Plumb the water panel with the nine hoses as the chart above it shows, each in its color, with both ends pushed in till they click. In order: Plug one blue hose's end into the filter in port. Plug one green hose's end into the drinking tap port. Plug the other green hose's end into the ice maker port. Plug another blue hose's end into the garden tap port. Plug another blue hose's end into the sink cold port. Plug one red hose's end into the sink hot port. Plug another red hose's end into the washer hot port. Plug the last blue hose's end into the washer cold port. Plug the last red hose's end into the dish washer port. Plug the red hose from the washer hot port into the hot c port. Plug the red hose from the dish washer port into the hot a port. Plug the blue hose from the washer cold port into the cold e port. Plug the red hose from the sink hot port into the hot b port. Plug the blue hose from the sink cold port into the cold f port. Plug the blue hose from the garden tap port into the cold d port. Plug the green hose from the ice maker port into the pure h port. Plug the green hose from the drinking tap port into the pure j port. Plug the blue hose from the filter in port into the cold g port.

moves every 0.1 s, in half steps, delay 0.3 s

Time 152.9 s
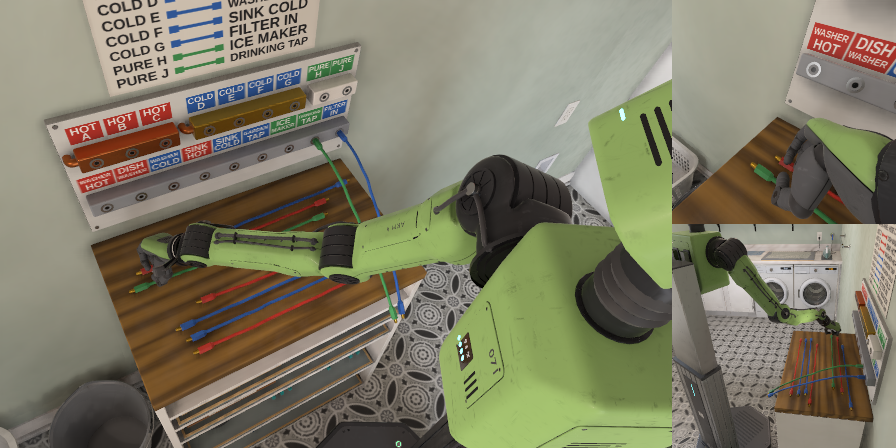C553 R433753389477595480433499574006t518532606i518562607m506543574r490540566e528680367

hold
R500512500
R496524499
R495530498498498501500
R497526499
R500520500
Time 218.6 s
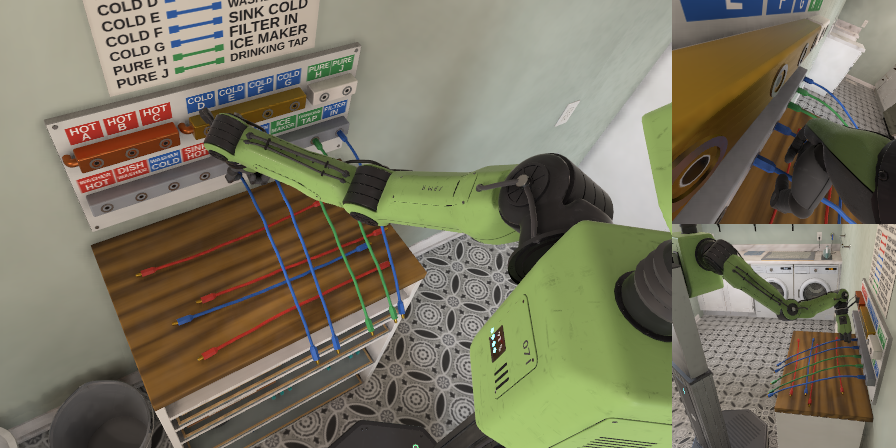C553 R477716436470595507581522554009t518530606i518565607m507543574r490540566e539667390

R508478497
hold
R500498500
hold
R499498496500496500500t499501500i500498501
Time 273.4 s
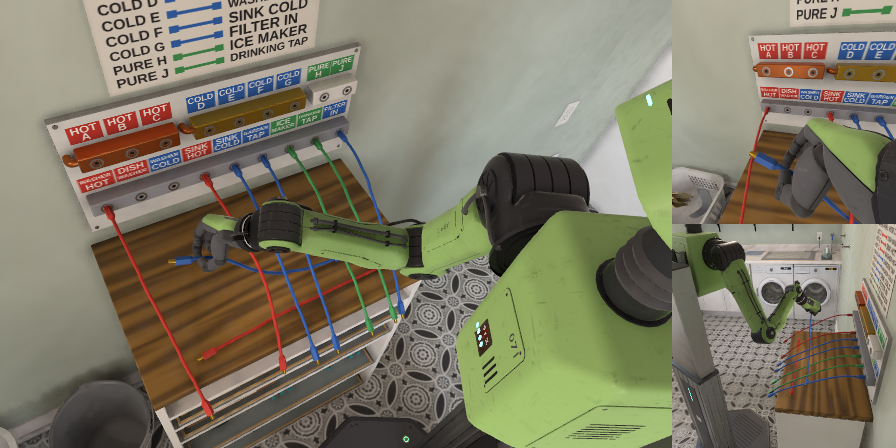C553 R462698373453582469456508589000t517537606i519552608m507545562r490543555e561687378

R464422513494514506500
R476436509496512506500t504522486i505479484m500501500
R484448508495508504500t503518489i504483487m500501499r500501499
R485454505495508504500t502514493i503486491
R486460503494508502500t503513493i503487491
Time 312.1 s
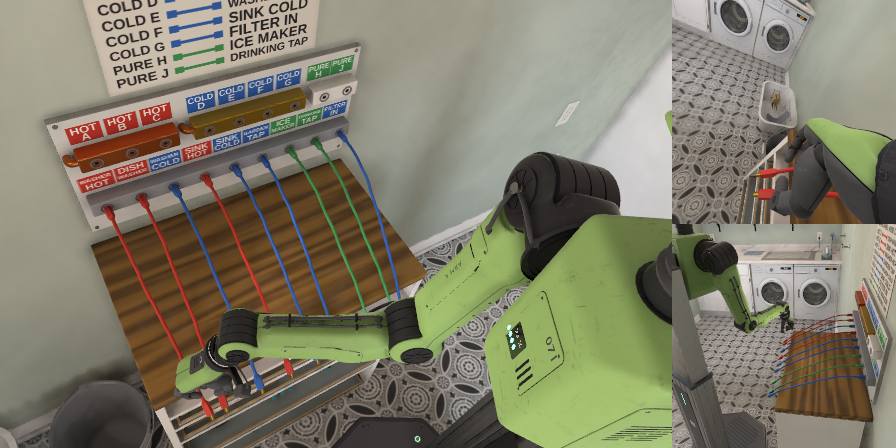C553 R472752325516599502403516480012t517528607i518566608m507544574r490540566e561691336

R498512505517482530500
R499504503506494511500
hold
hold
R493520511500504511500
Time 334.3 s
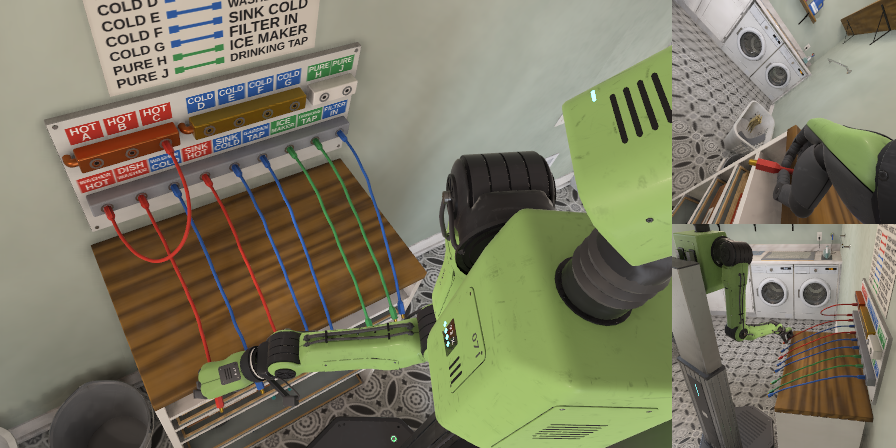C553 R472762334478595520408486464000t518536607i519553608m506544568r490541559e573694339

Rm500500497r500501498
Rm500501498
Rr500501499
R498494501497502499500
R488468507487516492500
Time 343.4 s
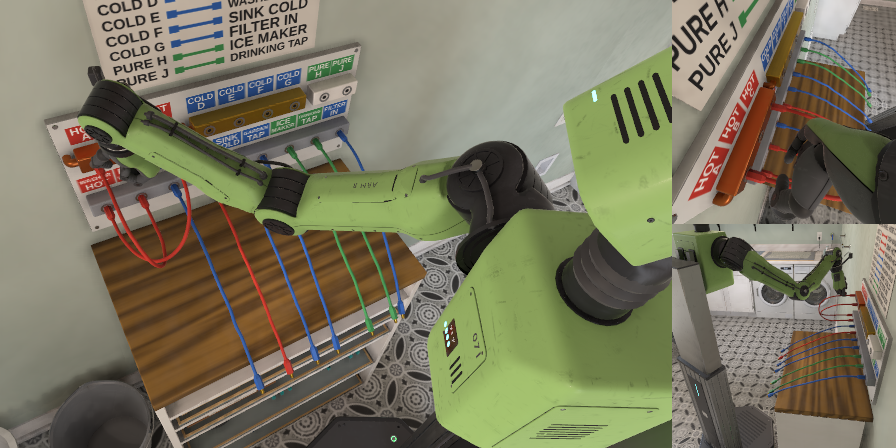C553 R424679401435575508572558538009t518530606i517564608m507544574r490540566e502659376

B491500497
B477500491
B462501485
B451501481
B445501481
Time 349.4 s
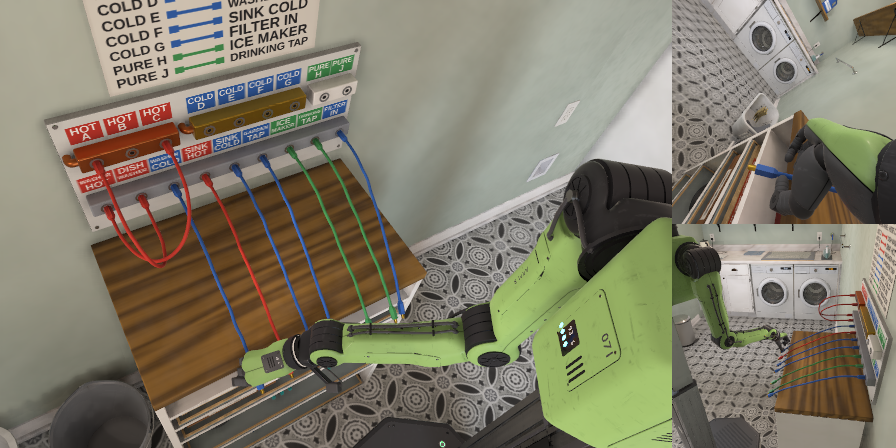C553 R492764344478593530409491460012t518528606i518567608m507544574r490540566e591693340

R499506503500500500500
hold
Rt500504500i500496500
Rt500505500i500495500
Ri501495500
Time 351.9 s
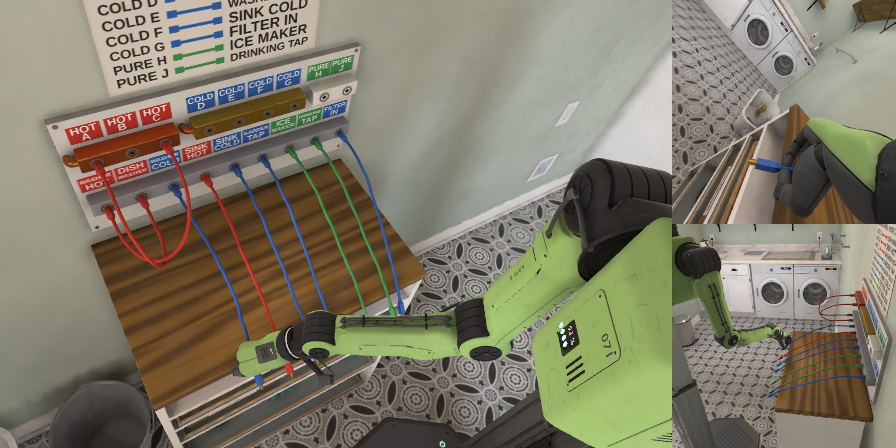C553 R491759346487596526406496466000t518537606i519553608m507544566r490541559e589693342

R500498500m500501498r500501499
Rr500501499
Rr500501499
hold
R498496501497504499500
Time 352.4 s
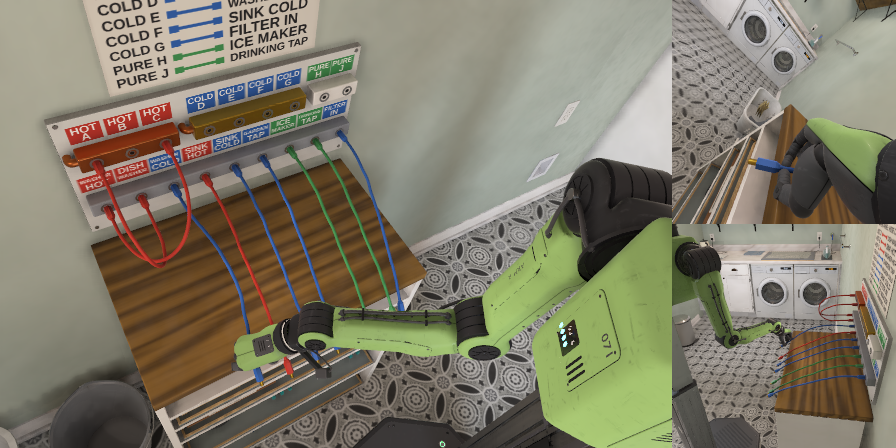C553 R491756346490596525405498468000t518537606i519553608m507545563r490543556e589693342

R485468501485518499500
R474436503474534499500
R470414506466544500500
R472406510463548498500t504524483
R478404514463552498500
R481404519464552500500
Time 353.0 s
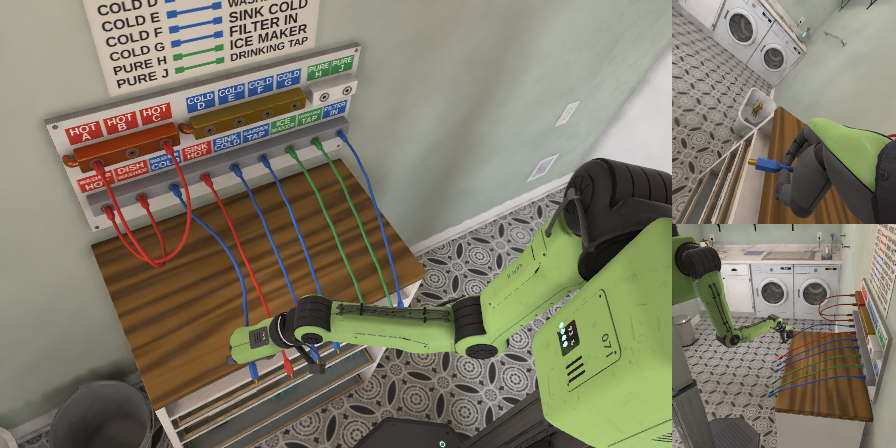C553 R487747346494599513401496484000t518537606i519553608m507545562r490543556e586693344

R485408524464554500500
R487410530467554501500
R491416539469554503500
R495420546469556503500t504524483
R497424552472556504500
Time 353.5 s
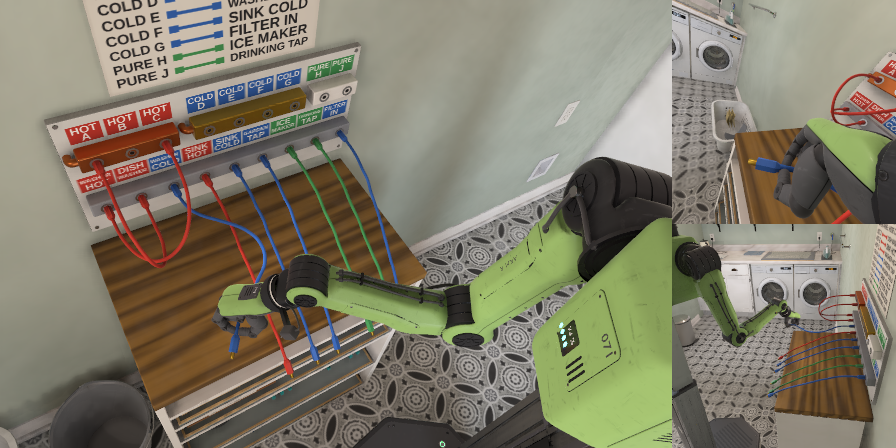C553 R482722350492598482406498534000t518537606i519553608m507545562r490543556e580691350

R501428557474558505500
R503432563475558507500
R505434568477558508500
R505440573479560507500
R506448576479560507500
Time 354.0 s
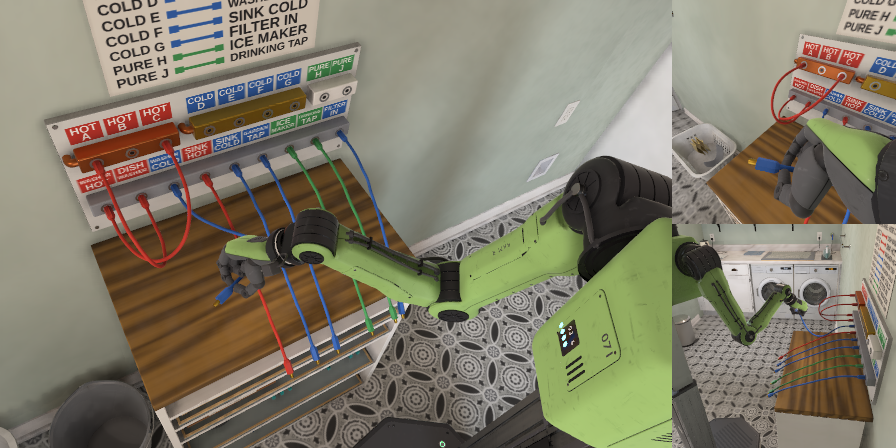C553 R481701363473590465435510575000t517537606i519553608m507545562r490543556e576689362

R508458580482560509500
R507466585484560508500
R509474590485562505500
R509482595487562505500
R507488597486562503500
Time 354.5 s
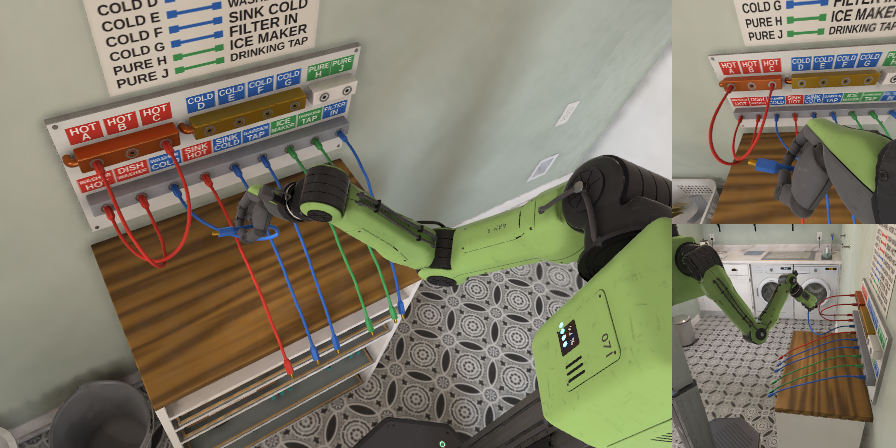C553 R482686383448580471482523596000t517537606i519553608m507545562r490543556e573683377

R507492595486562503500
R507498589485562501500
R504506582484562497500t504524483
R500512572483560493500
R498518565482558492500
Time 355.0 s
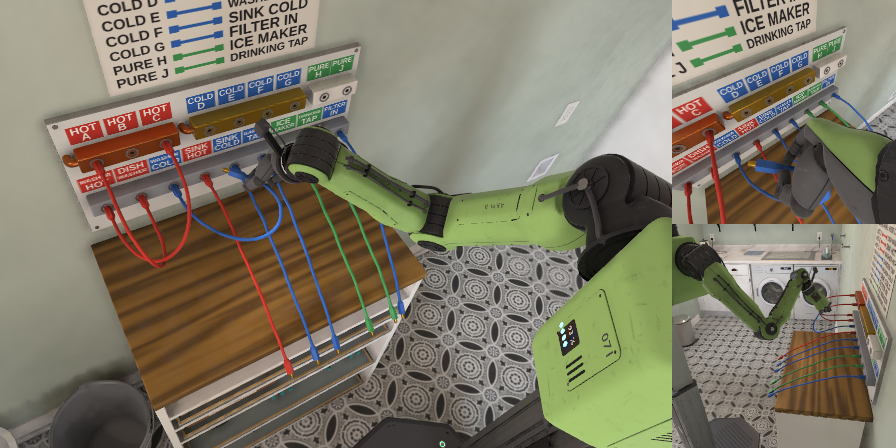C553 R483683408435576495535536587000t517537606i519553608m507545562r490543556e568675388

R495520561480554486500
R494518560481546481500
R492512550481532483500
R494510536484518486500
R499504520490508491500
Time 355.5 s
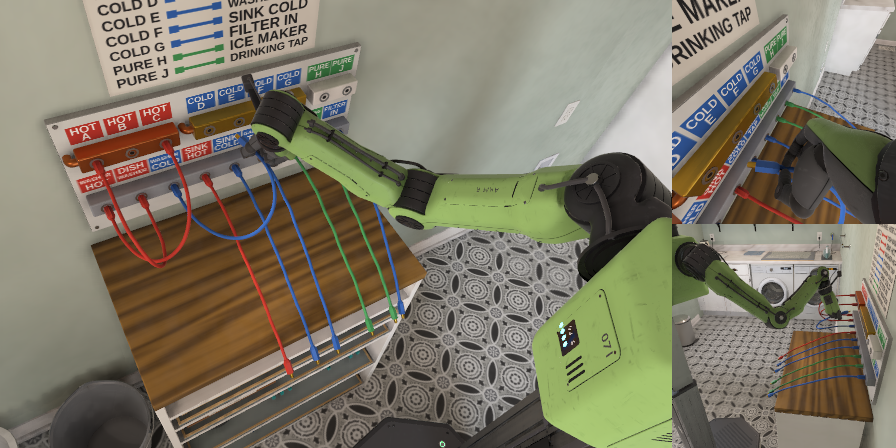C553 R482687427445582514576543549000t517537606i519553608m507545562r490543556e553663391

hold
hold
hold
hold
hold
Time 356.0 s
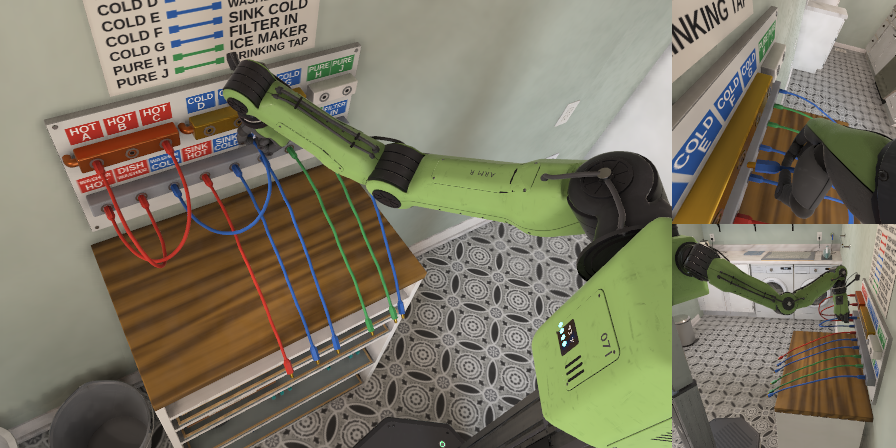C553 R481689434454588512585539535000t517537606i519553608m507545562r490543556e547656392

R498500501501506502500
R499500503501512504500
R499500503501510502500
R497500503
R496500506500500500500
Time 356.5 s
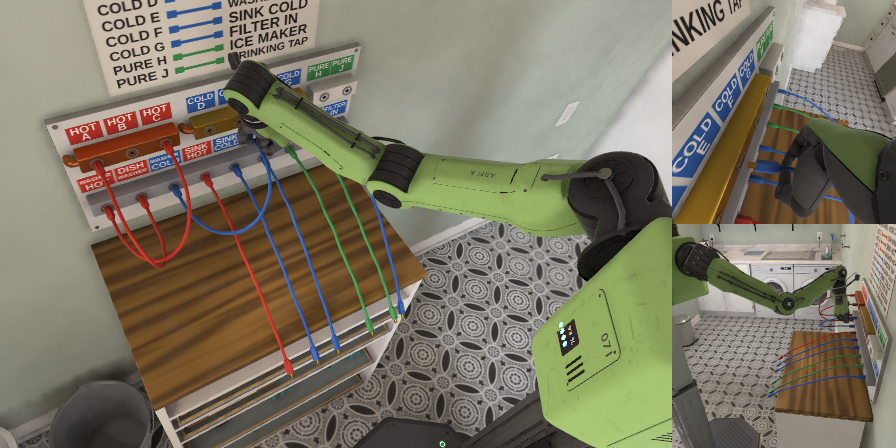C553 R481689434453587515586541532000t517537606i519553608m507545562r490543556e547656392

R496500506
R496500506500500500500
R496500506
R495498508500500500500
R493498511501500502500
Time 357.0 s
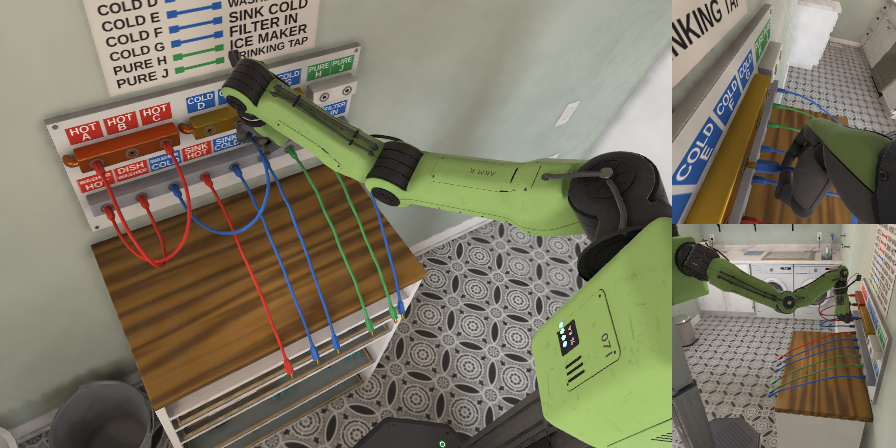C553 R480689436453587515586541531000t517537606i519553608m507545562r490543556e546654392

R493500511
R493500511498500501500
R493500509498500501500
hold
hold
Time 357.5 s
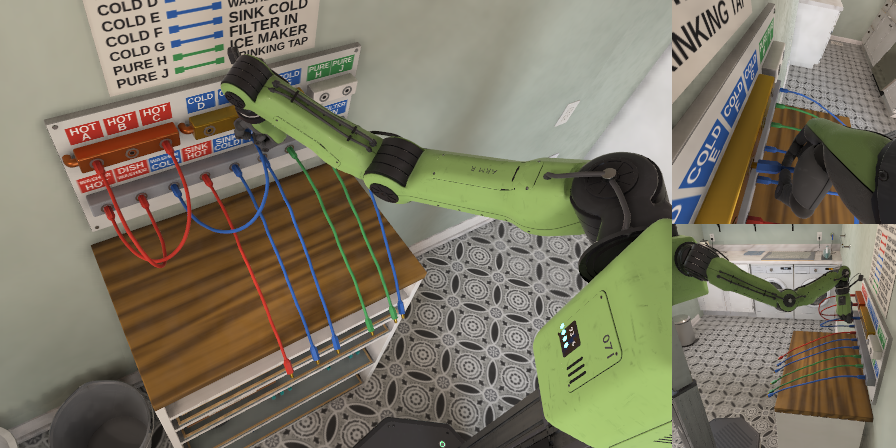C553 R479689438452587514586542530000t517537605i519553608m507545562r490543556e545652392

hold
R495500504
R491500505
R488500509499500503500
R486502516499500503500
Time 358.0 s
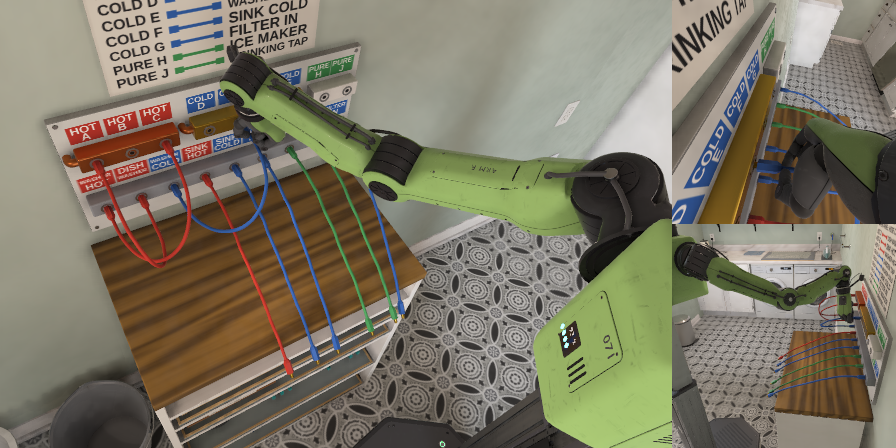C553 R479689438452586514585543530000t517537605i519553608m507545562r490543556e544651392

R484504521499500503500t504522485i505478483
R484506527499500503500t504519488i505480486m500500501
R485508529r500500501
R487508524498498501500t504520487
R487502522i505479485
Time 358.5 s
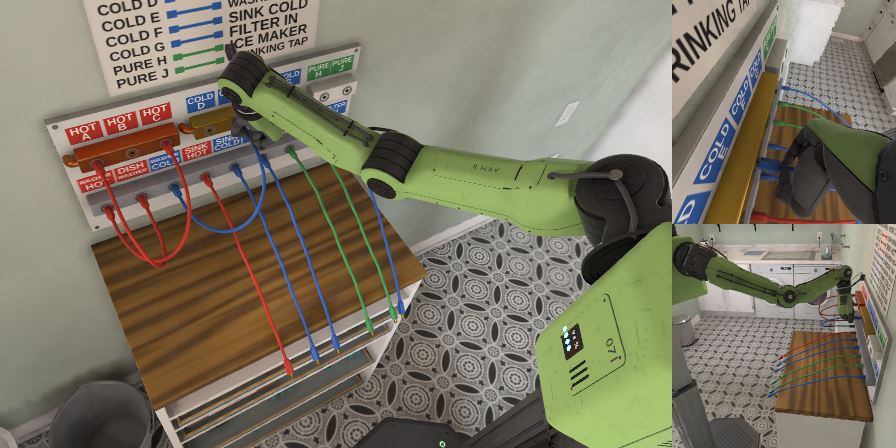C553 R477689439450586514585544529000t517537605i519553608m507545563r490543556e543649392

R487498522t504521487
Ri505478484
R488498521501500502500t504522486
Rt504522485i505477483
Ri506476483
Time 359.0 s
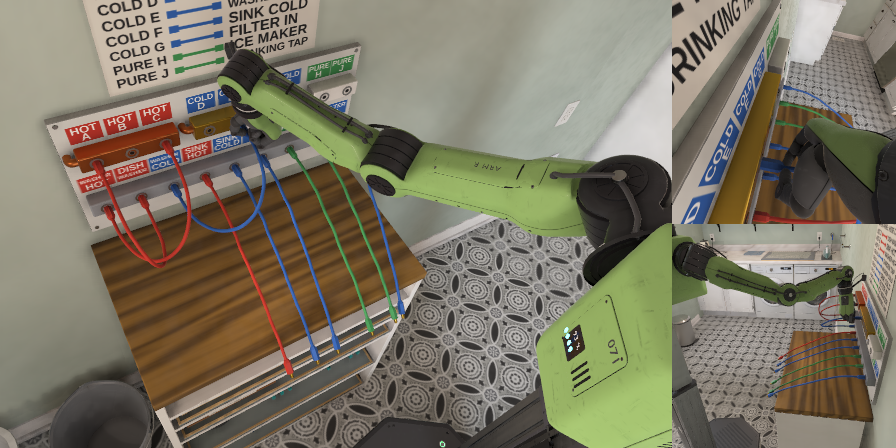C553 R477689439450586513585544529000t516538605i519554607m507545563r490543557e542648392

R490500520i506476482r500500499
R496500506500498500500t505523484
R502500493501498497500
R502500493t503516490i504483488m500499502r500499502
R501500496t502503498i501498497m500499503r500499505
Rt501493502i499509500m499499509r500497507
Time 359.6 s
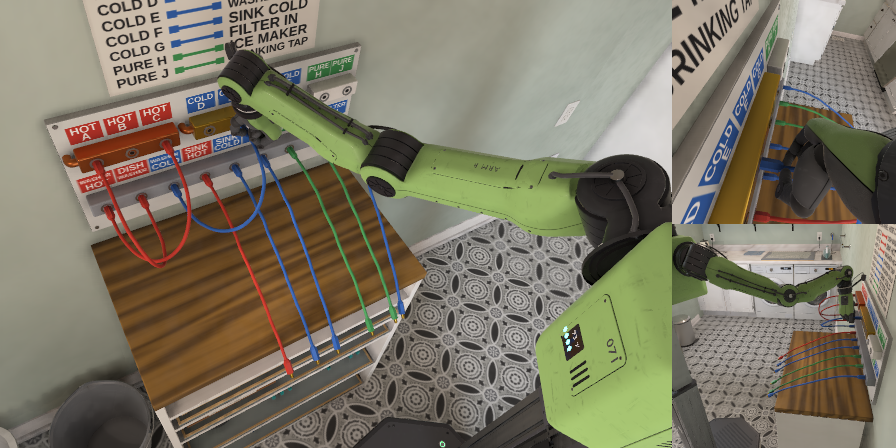C553 R477689439450586514585544530000t517538605i519554608m507545563r490543556e544650392

Rt501491503i499511500r500498507
Rt501491502i498510500m500500506r500499505
Rt500496499i499504500r500500503
Rt500500499i499500500m500500502
R501498497i500498500
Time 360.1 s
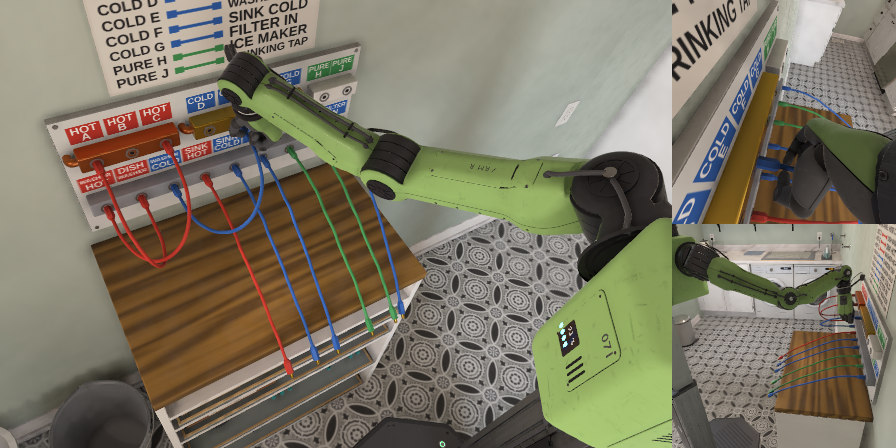C553 R477689438451586514585544530008t517531607i518563607m506544572r490540564e544651392

R505490496
R511480496501502497500
R518470496503502497500
R521464494504500499500
R519470495510498503500
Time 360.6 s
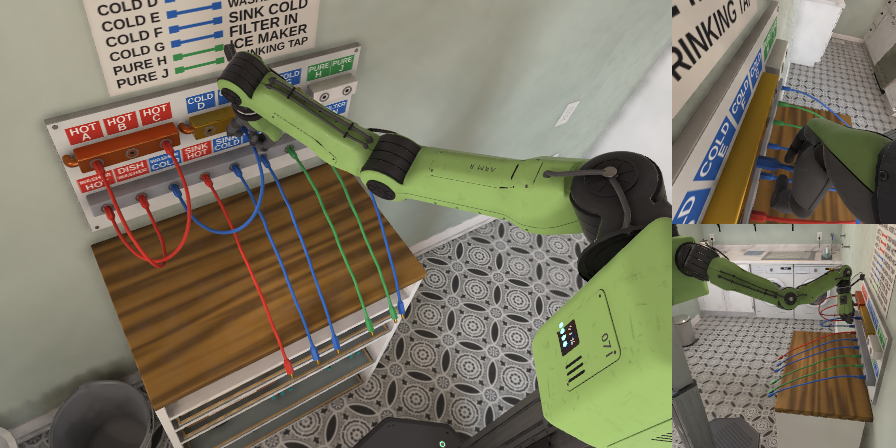C553 R478687437451586514585543530010t518529607i518564608m506543574r490540566e544651392

R514478497513496508500
R511482496515494512500
R509484497514494510500
R508490497509496507500
R502496499
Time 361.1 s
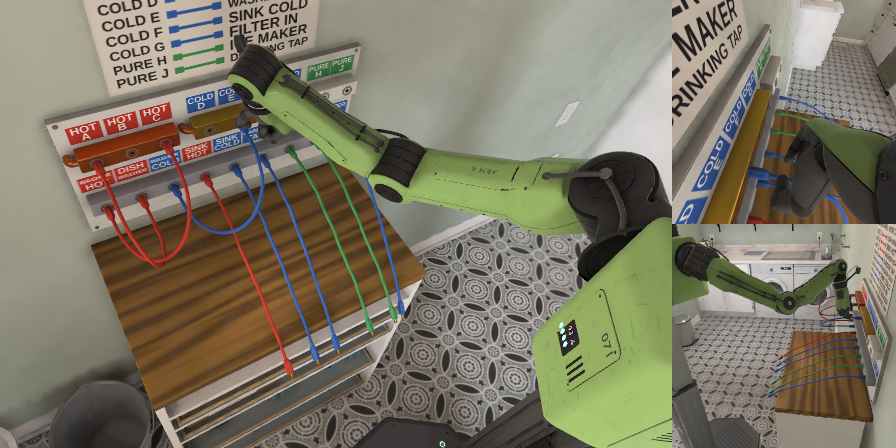C553 R482680437448583520583543535009t518530607i518564608m506543574r490540566e550656394

hold
hold
R505500473507480502500
R515502448515462501500
R524518436512450491500
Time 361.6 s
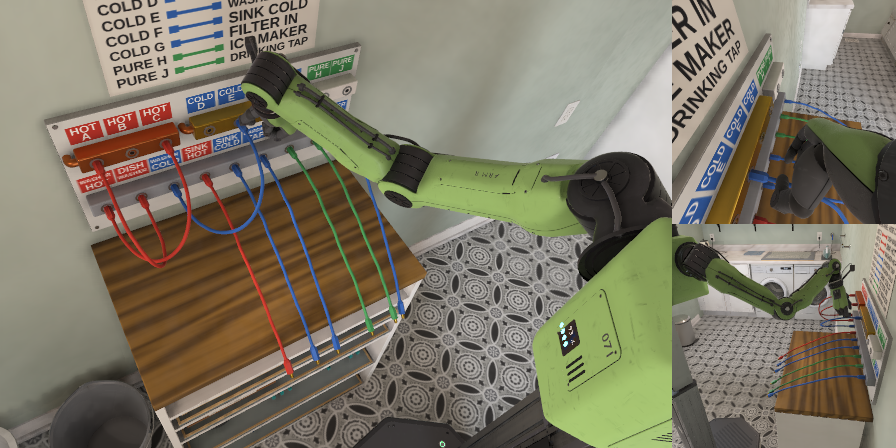C553 R483678437444580523580545539009t518530607i518564608m506543574r490540566e553658395

R524536438508444480500
R523548441505442473500
R524552442502442471500
R528552441502442470500
R531550440500444470500
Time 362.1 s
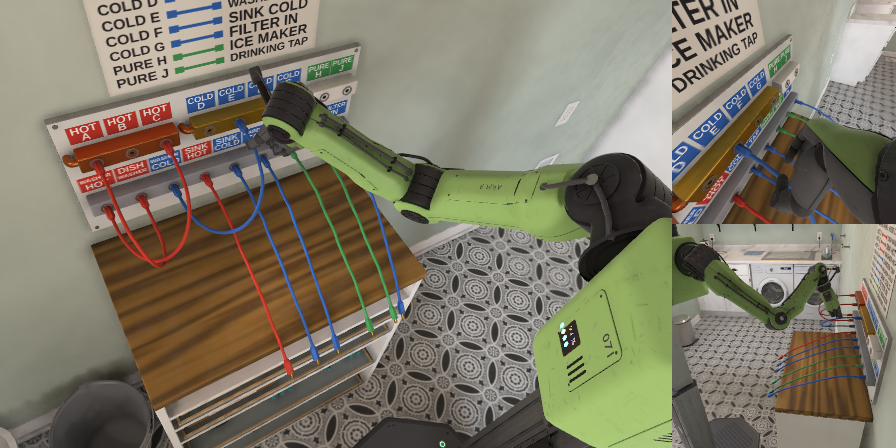C553 R488683422445583508561534571009t518530607i518564608m506543574r490540566e564670392

R535548438501444472500
R536548436499442473500
R538548435499442473500
R538546435497442474500
R542546434494442472500
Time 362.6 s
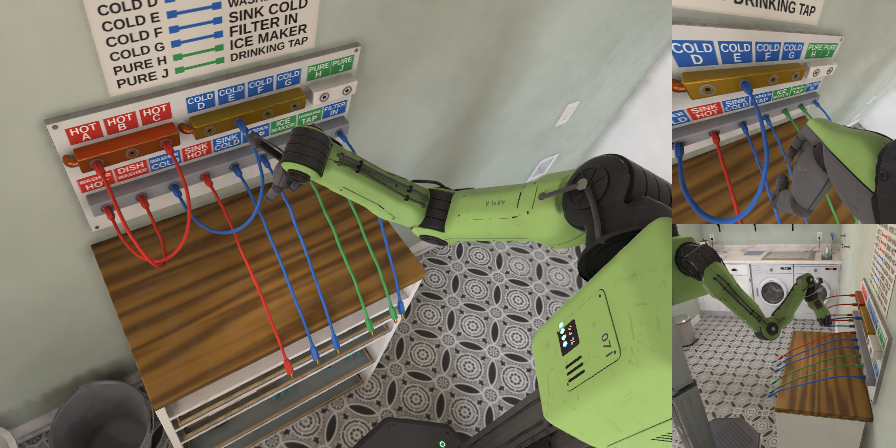C553 R498697406471595486523521595009t518530607i518564608m506543574r490540566e574679386

R545544431495442474500
R547542430493440475500
R549540429491440476500
R551540429490440478500
R555540427490440478500
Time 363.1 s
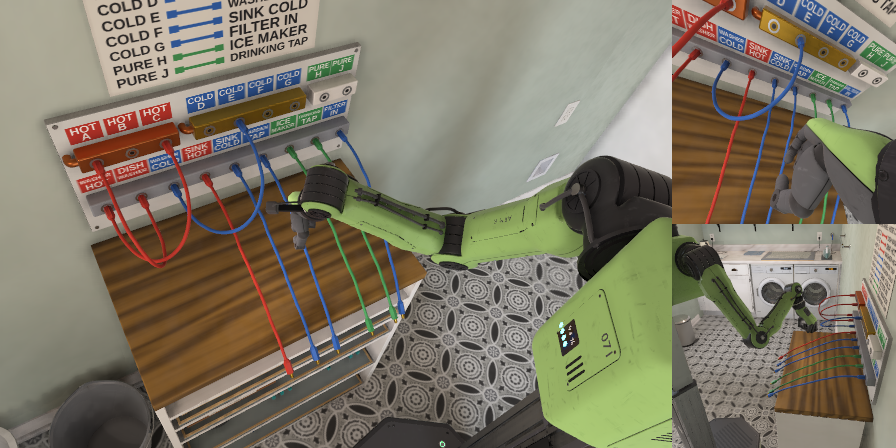C553 R511709388506597476476525594009t518530607i518564608m506543574r490540566e583686377

R556538427488440479500
R556536427487440481500
R559534428485440482500
R562532429486442484500
R557528433484446486500
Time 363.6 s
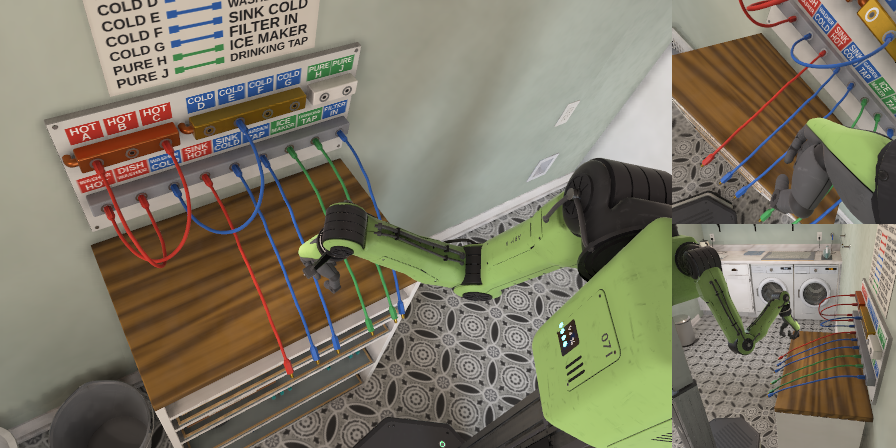C553 R526720370538590480437541566009t518530607i518564608m506543574r490540566e594692365

R547520443486452490500
R530512464492470495500
R510504486497490497500
hold
hold
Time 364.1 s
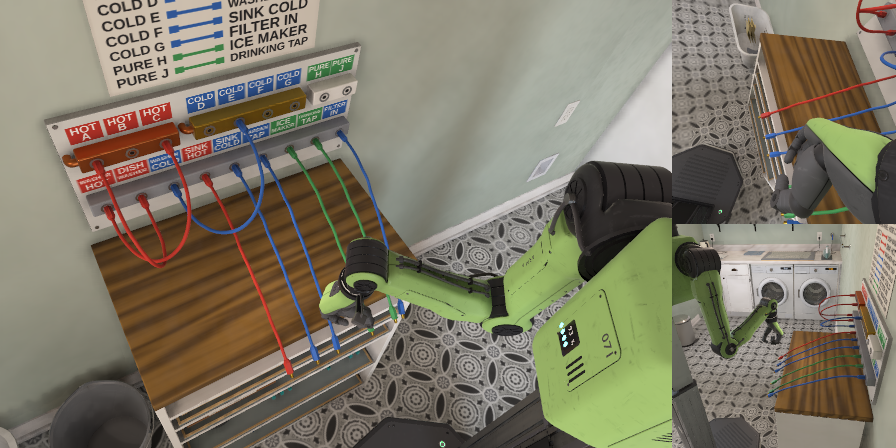C553 R541726354555583492420555523009t518530607i518564608m506543574r490540566e604694352

B501500501
B510500505
B525500513
B539501521
B548501527
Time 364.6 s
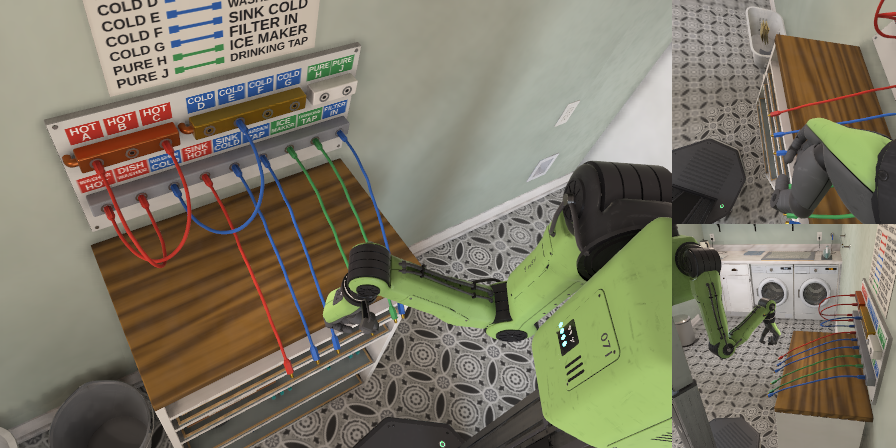C553 R541726353556583493420556522009t518530607i518564608m506543574r490540566e602694352

B549501526
B541501522
B526501514
hold
hold
